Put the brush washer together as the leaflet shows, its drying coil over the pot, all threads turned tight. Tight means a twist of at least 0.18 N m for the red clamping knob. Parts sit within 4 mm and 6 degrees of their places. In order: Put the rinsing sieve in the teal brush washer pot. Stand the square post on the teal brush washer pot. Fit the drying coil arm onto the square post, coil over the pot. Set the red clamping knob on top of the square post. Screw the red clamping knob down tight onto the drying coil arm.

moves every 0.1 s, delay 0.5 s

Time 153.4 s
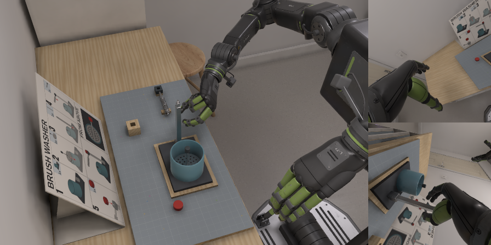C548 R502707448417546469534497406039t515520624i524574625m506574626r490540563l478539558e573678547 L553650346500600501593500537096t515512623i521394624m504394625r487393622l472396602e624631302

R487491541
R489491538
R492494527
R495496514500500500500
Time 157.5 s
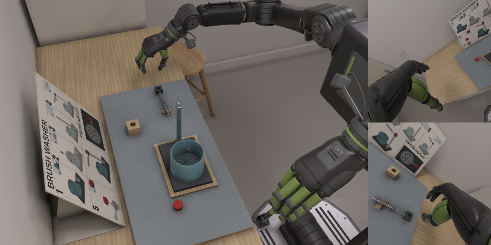C548 R473718511489599502404490472041t515519624i524575625m506575626r490541566l479539560e571683545 L553650346500600500593500537096t515512623i521394624m504394625r487393622l472396602e624631302

hold
hold
R501510501500501500500
R501521502
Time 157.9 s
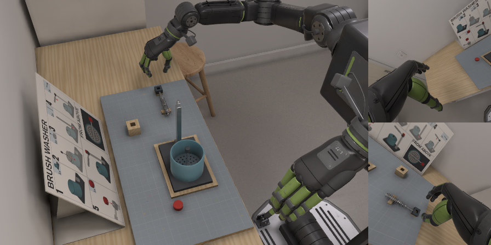C548 R476719510496600499405496470041t515519624i524575625m506575626r490541566l479539560e571682545 L553650346500600500593500537096t515512623i521394624m504394625r487393622l472396602e624631302

R501524501501501500500
R501520501
R501517500
R502515500
R502508499
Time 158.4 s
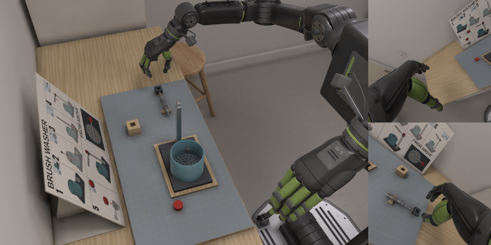C548 R476722510497600499405497470041t515519624i524575625m506575626r490541566l479539560e571684544 L553650346500600500593500537096t515512623i521394624m504394625r487393622l472396602e624631302

hold
hold
hold
hold
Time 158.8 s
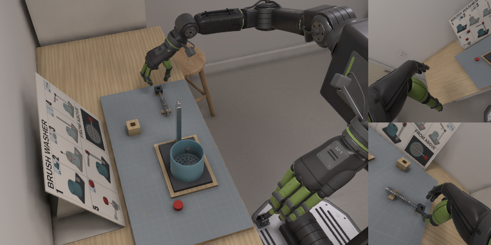C548 R476732510497600500404497471041t515519624i524575625m506575626r490541566l479539560e572688542 L553650346500600500593500537096t515512623i521394624m504394625r487393622l472396602e624631302

hold
R501498500
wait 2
R501498499
hold
R501499499m501499500
R501506499499500500500t500506499i499498500m500497499l500500499
R501513499t500505500i500496500m500495500l500499500
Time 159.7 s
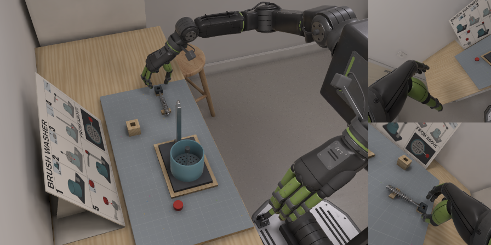C548 R476733510497600500404497471041t515519624i524575625m506575626r490541566l479539560e572688542 L553650346500600500593500537096t515512623i521394624m504394625r487393622l472396602e624631302

R502515499i500496500
R501512499t500502500i500499500m500498500
R502507500t500510498i499495499m500495498r500500498l500501498
R501501500t500503499i500499500m500498499r500499500l500501500
Rt500508498i500496499m500496499r500500498l500501498
Rt500495501i501497501m500502501r500500501l500500501
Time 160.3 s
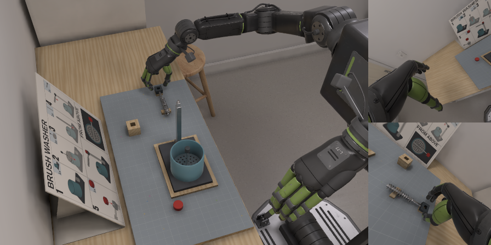C548 R476737510497600499404497471033t515523624i524572625m506571625r490540566l479539559e573691541 L553650346500600500593500537096t515512623i521394624m504394625r487393622l472396602e624631302

hold
Rt500499500i500502500m500499500
Rt500511498i499497499m500494499r500500498l501500499
Rt501519495i499494498m500491497r500500497l501500497
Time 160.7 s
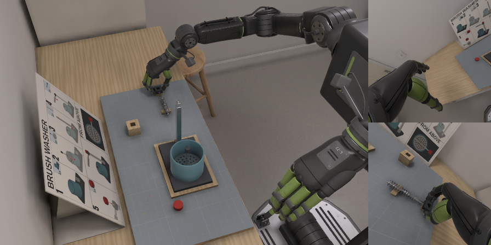C548 R476740510497600499404497471025t515528623i523569625m506568624r490540565l479539559e573692541 L553650346500600500593500537096t515512623i521394624m504394625r487393622l472396602e624631302

Rt500497501i500496500m500501500r500500501l500500501
Rt500502500i500498500m500497500r500500501l500500501
Rt501510497i499495498m500494498r500501499l500500499
Rt502519494i499493498m500491497r500500497
